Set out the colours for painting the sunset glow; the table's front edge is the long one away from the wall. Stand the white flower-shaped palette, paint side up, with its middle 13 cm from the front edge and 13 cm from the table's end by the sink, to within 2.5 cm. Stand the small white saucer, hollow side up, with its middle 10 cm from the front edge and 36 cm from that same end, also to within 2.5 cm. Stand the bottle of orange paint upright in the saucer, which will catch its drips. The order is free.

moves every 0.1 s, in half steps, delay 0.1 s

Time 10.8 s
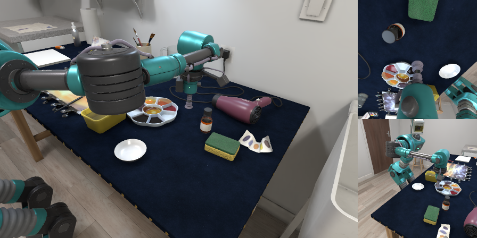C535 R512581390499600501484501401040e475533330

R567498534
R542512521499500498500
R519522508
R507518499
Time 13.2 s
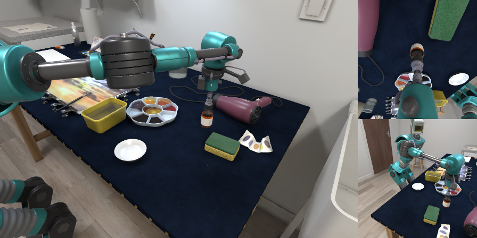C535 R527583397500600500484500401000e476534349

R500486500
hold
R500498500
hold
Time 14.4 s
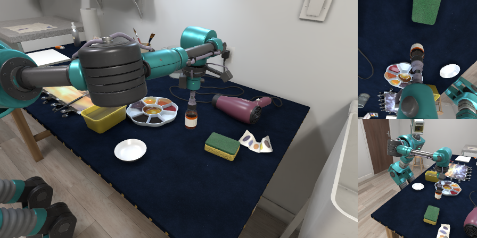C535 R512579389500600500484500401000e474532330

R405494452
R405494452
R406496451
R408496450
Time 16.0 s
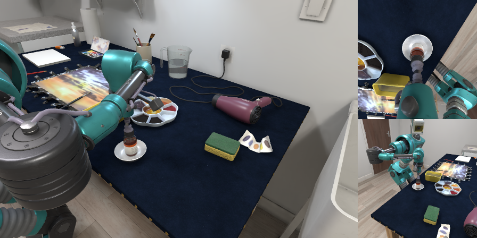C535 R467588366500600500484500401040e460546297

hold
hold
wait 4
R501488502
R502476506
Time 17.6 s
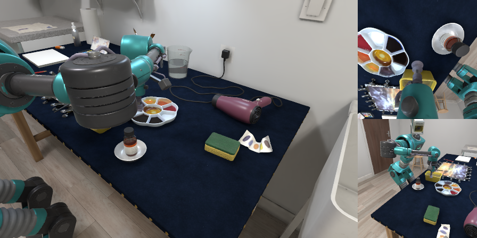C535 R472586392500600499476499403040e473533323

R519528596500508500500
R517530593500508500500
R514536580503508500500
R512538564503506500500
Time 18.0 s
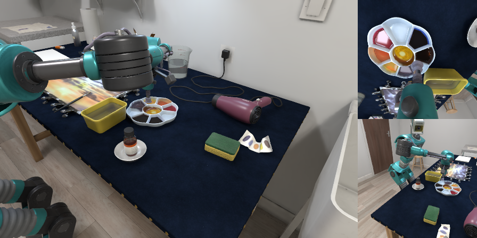C535 R476592413499600499470499405040e476532345

R509536538
R504528515502502499500
R501516502
hold
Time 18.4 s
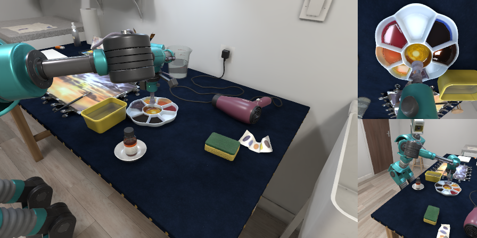C535 R478600423499600500467499406040e475535356

hold
R500500500
R500502500500500500460
R500510500
R500520500e501516502
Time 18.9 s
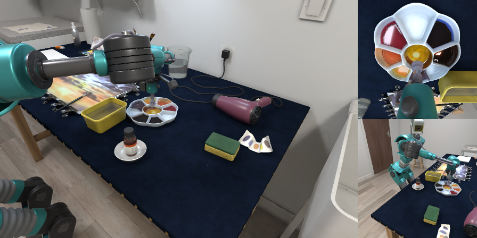C535 R478601423499600500467500406040e475535356

R500532500
R500538500
R500532500
R499524498
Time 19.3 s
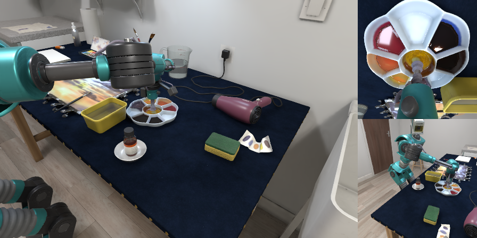C535 R478608423499600500467500406000e476539357

R499516498
R500510500
R501506502
hold
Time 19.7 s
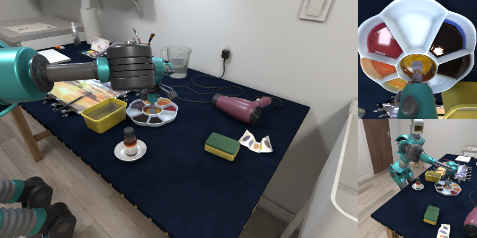C535 R478610422500600500467500406000e476540357

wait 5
R501502502
R501500502
R501498502
R501496502
R501494502
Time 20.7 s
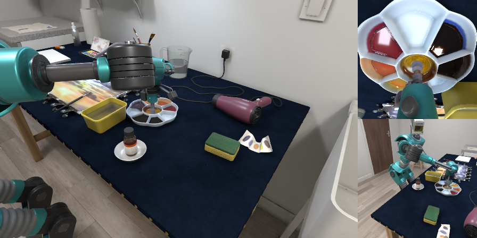C535 R478611422500600500467500406000e476540357

R503492500
R503490500
R503490500
R503492500
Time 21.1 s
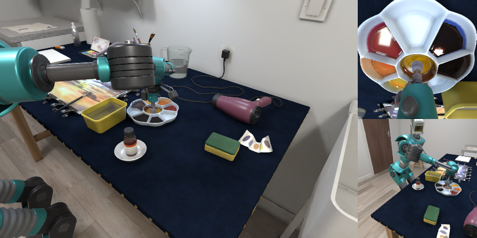C535 R479610423499600500467500406000e476540357

R503492500
R503492500
R503490498
R503490498
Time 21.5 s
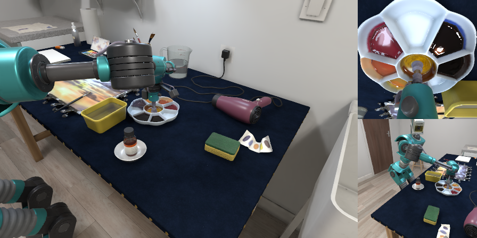C535 R479609423499600500467500406000e476539357

R504492499
hold
hold
hold
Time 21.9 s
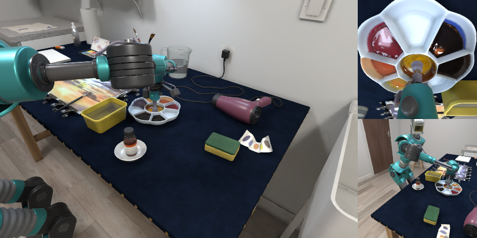C535 R480608422499600500467500406000e476539356

hold
hold
hold
hold
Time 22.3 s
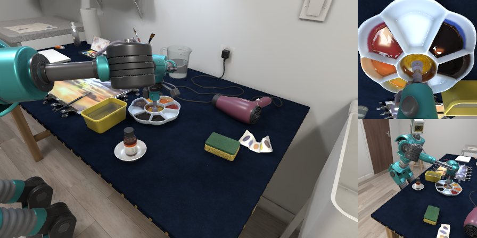C535 R480608422499600500467500406000e476539356

hold
R502496499
R505494496
R506492495
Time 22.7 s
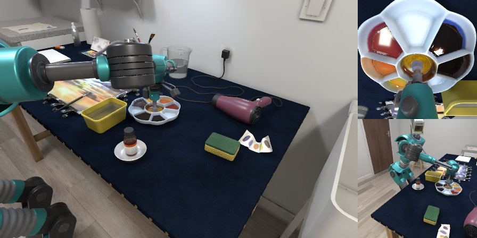C535 R480608422499600500467500406000e476539356

R508492491
R510492490
R513490487
R515488486
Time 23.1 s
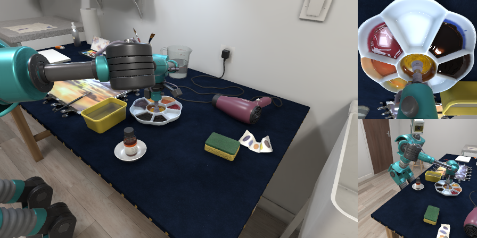C535 R482607421499600500467500406000e476539355

R517488482
R518486478
R518484474
R517484469e501500466
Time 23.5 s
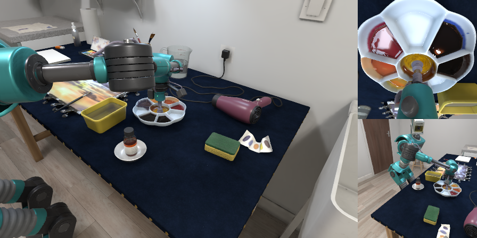C535 R486605417499600500467500406000e476538351

R515484463
R512484460
R512484457
R514484453
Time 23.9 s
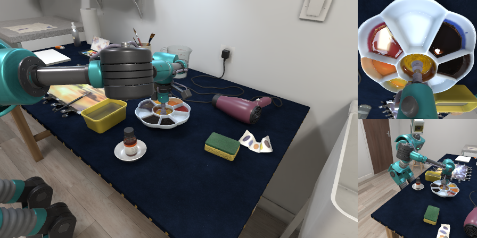C535 R489602409499600500467500406000e476537343

R516484452
R516484452
R519484452
R520486451
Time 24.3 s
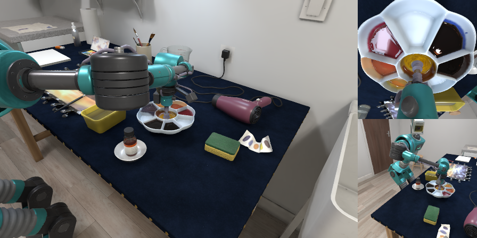C535 R493599398499600500467500406000e475536333

R522486453
R522488453
R520490451
R520490451
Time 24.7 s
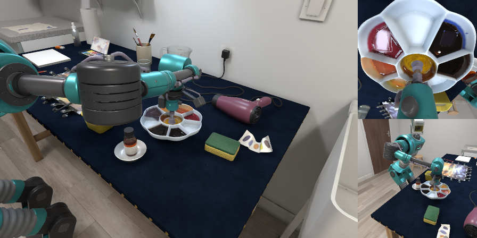C535 R498597388499600500467500406000e473537323

R520490451
R519492450
R519494450
R520496451
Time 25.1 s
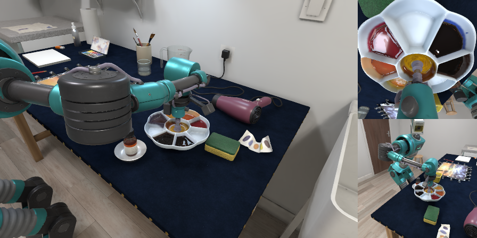C535 R502596376499600500467500406000e470538315

R519496452
R518496451
R518498451
R518500451
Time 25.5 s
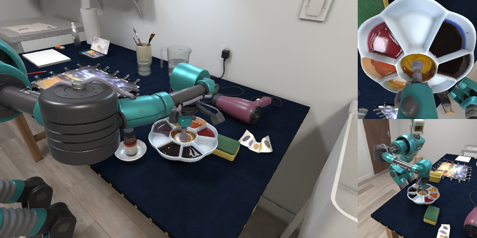C535 R506596365499600500467500406000e467541308

R516502452
R516504455
R515504458
R514504459
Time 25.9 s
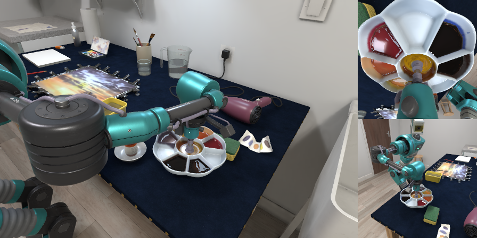C535 R510597355499600500467500406000e464543303

R512506460
R512508463
R510510467
R509510470
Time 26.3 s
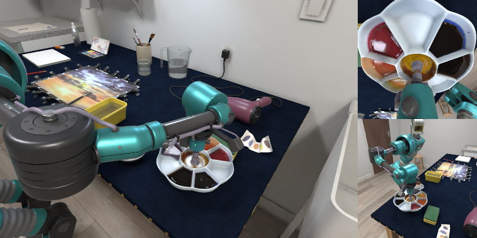C535 R513599346499600500467500406000e462545299

R509510473
R507512477
R505512481
R502512483
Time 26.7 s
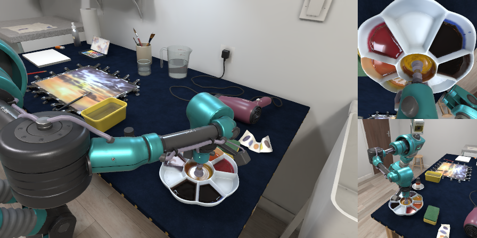C535 R515602340499600500467500406000e460547298

R502510486
R503510490
R502510493
R502508496
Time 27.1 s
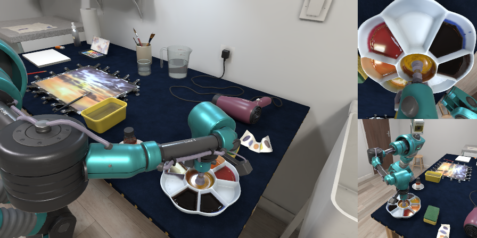C535 R516606336499600500467500406000e460547297

R500506497
R499504498
R500502500
R500502500
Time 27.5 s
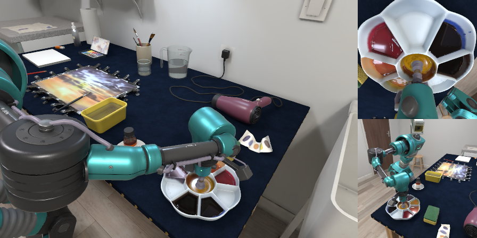C535 R516608336499600500467500406000e460547297

hold
hold
hold
R500498500
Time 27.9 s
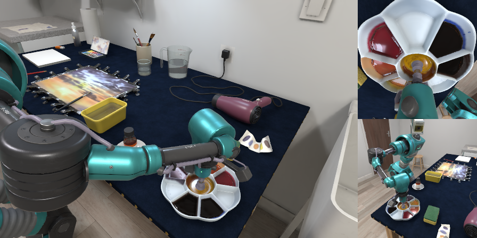C535 R516609336499600500467500406000e460547297

R500500500
R500502500
hold
R500498500
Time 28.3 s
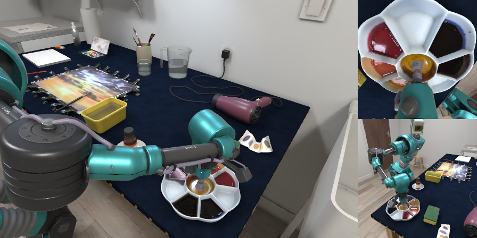C535 R516610336499600500467500406000e460547297

hold
hold
hold
hold
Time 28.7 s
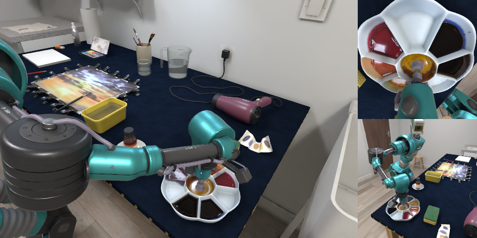C535 R516610335499600500467500406000e460547298

hold
hold
hold
hold
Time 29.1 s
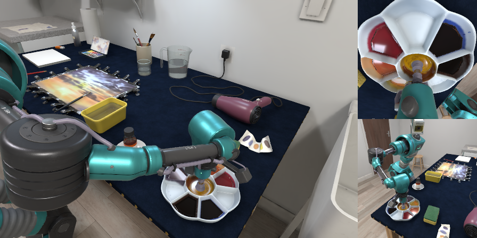C535 R516610336499600500467500406000e460547298

hold
hold
R500498500
hold
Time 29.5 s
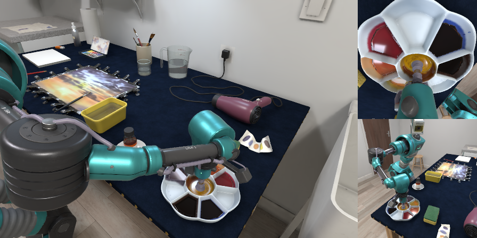C535 R516610336499600500467500406000e460547298

hold
R498498501
hold
hold
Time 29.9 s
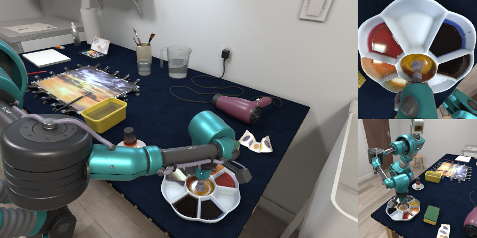C535 R516610336499600500467500406000e460547298

R500498500
hold
hold
hold
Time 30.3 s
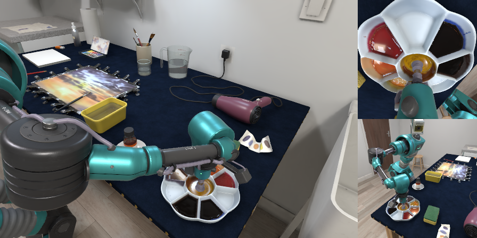C535 R516610336500600500467500406000e460547298

R500500500
hold
hold
hold
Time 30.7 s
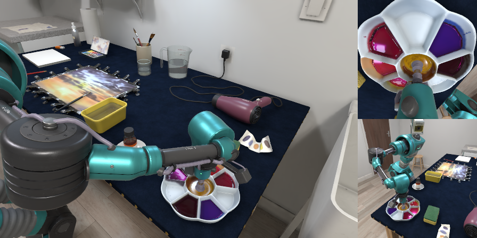C535 R516610336500600500467500406000e460547298

hold
hold
R500496500
R500494500
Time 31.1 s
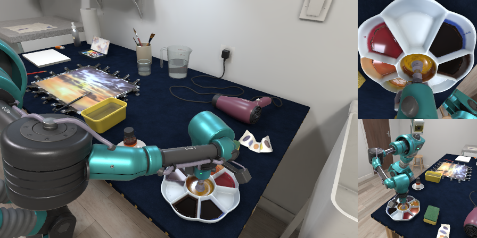C535 R516610336500600500467500406000e460547298

hold
R500494500
hold
hold
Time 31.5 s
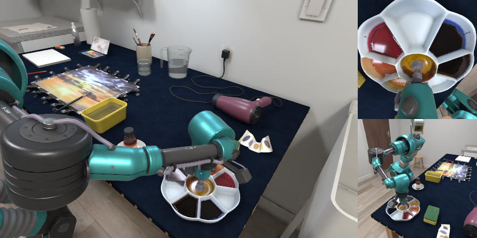C535 R516610335499600500467500406000e460547298

hold
hold
hold
hold
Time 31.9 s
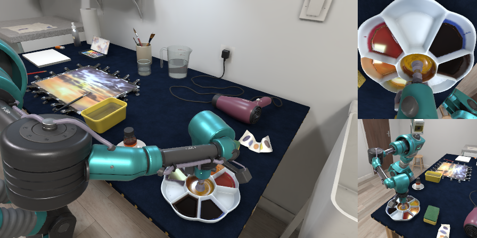C535 R516610335499600500467500406000e460547298

hold
hold
hold
hold
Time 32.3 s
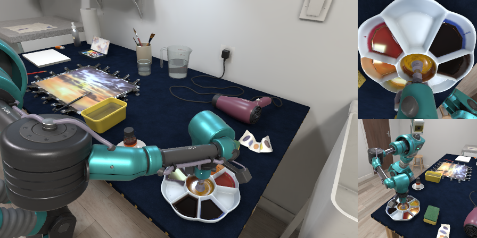C535 R516610335499600500467500406000e460547298

hold
R498498501
hold
R500498500
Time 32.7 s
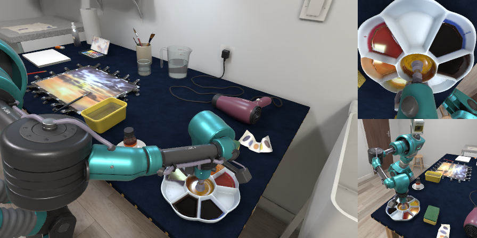C535 R516610336499600500467500406000e460547298

hold
R500498500
hold
hold
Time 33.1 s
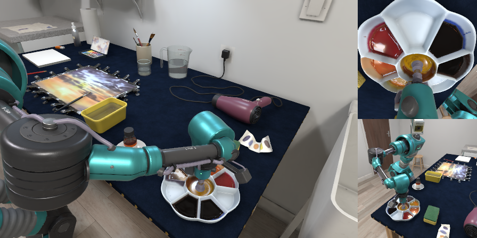C535 R516610336500600500467500406000e460547298

hold
hold
hold
hold
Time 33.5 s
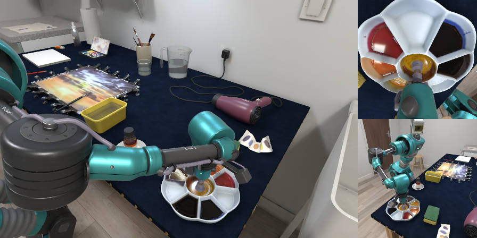C535 R516610336500600500467500406000e460547298

hold
hold
hold
R500496500
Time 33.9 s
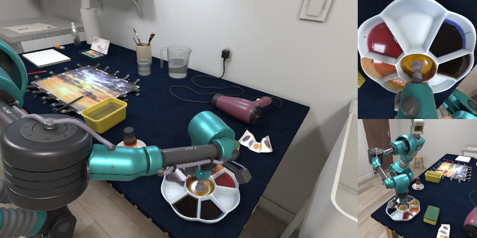C535 R516610336500600500467500406000e460547298

R500492500
hold
hold
hold
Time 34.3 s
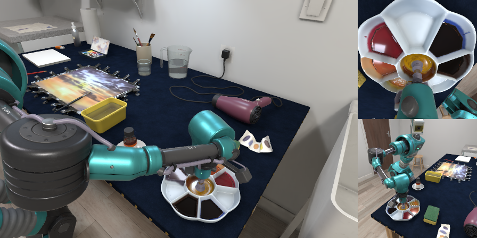C535 R516610335499600500467500406000e460547298

hold
hold
hold
hold
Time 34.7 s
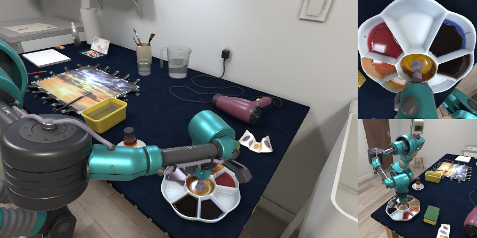C535 R516610336499600500467500406000e460547298

hold
hold
hold
hold
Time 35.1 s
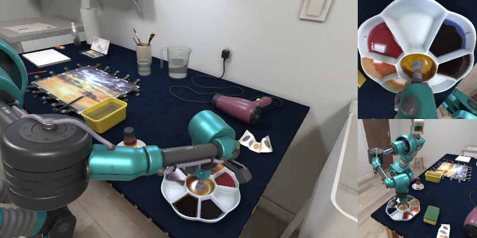C535 R516610336499600500467500406000e460547298

R500498500
hold
R498498501
R498498501
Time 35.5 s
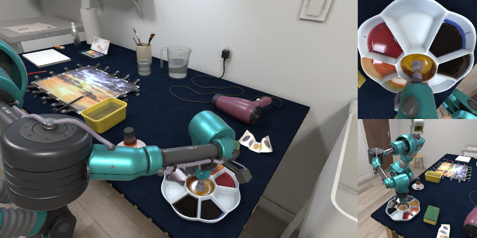C535 R516610335499600500467500406000e460547298

hold
R500498500
hold
hold
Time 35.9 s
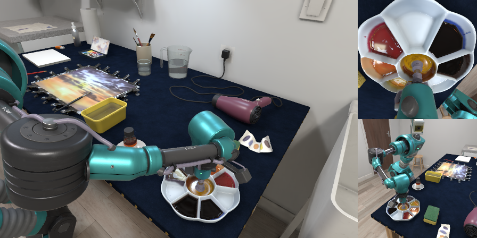C535 R516610336500600500467500406000e460547298

R500498500
R500500500
hold
hold
